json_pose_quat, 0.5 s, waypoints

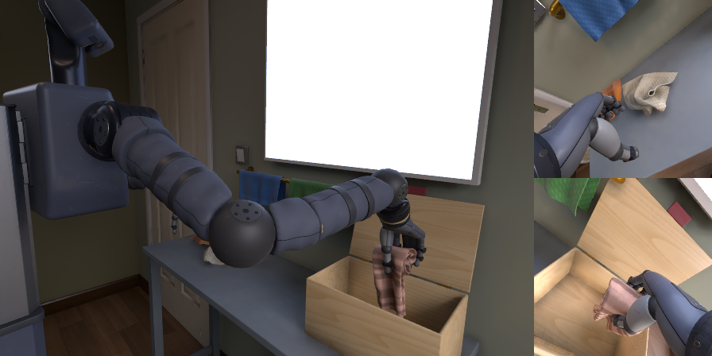R 470 -623 205, -1 0 -100, 100 -9 -1, 36, tips 15 23 125, 21 73 126, 4 74 125, -12 68 122, -28 70 109. L 454 139 130, 0 -1 -100, -99 14 0, 73, tips 15 -3 125, 21 -91 126, 4 -91 125, -12 -92 122, -28 -93 108. Camera -224 -815 506, 77 62 -15, 63 -77 1
{"right": {"position": [0.470, -0.623, 0.205], "rotation": [0.004, -0.738, -0.675, 0.001], "gripper": 0.036, "thumb": [0.015, 0.023, 0.125], "index": [0.021, 0.073, 0.126], "middle": [0.004, 0.074, 0.125], "ring": [-0.012, 0.068, 0.122], "little": [-0.028, 0.070, 0.109]}, "left": {"position": [0.454, 0.139, 0.130], "rotation": [0.001, 0.656, -0.755, 0.003], "gripper": 0.073, "thumb": [0.015, -0.003, 0.125], "index": [0.021, -0.091, 0.126], "middle": [0.004, -0.091, 0.125], "ring": [-0.012, -0.092, 0.122], "little": [-0.028, -0.093, 0.108]}}

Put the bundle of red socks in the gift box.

{"right": {"position": [0.471, -0.670, 0.182], "rotation": [0.007, -0.737, -0.675, 0.010], "gripper": 0.033, "thumb": [0.015, 0.025, 0.125], "index": [0.021, 0.072, 0.126], "middle": [0.004, 0.073, 0.125], "ring": [-0.012, 0.067, 0.122], "little": [-0.028, 0.069, 0.109]}, "left": {"index": [0.021, -0.090, 0.126], "little": [-0.027, -0.092, 0.108]}}
